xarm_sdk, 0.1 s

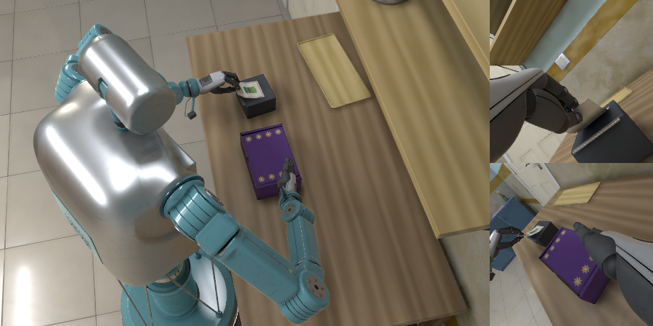R 361 -109 154, -23 91 -34, 93 9 -36, 30, tips 56 104 74, 27 143 97, 5 154 101. L 535 227 125, 70 -26 -67, -63 24 -74, 0, tips 16 -41 123, 22 -52 125, 5 -52 125. Base. Camera -193 -714 1543, 33 41 -85, 75 -66 -3
right.set_servo_cartesian([361.2, -108.9, 154.1, -133.3, -60.0, 53.1])
right.set_gripper_position(264)
right.move_thumb(55.7, 103.7, 74.2)
right.move_index(26.6, 143.1, 96.7)
right.move_middle(4.5, 153.8, 101.5)
left.set_servo_cartesian([535.5, 226.7, 124.5, -132.0, 0.3, -110.4])
left.set_gripper_position(0)
left.move_thumb(15.8, -41.4, 122.8)
left.move_index(21.9, -51.9, 125.1)
left.move_middle(4.7, -52.5, 125.4)
base.move(0.0, 0.0, 0.0)

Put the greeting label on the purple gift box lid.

right.set_servo_cartesian([361.0, -109.0, 154.1, -133.3, -60.0, 53.1])
right.set_gripper_position(259)
right.move_thumb(56.3, 104.1, 74.4)
right.move_index(26.7, 143.1, 96.8)
right.move_middle(4.7, 153.6, 101.7)
left.set_servo_cartesian([539.1, 224.9, 149.0, -132.0, 0.2, -110.4])
left.move_thumb(16.5, -49.9, 119.8)
left.move_index(20.4, -44.1, 121.7)
left.move_middle(4.7, -47.6, 122.4)
base.move(0.0, 0.1, 0.0)
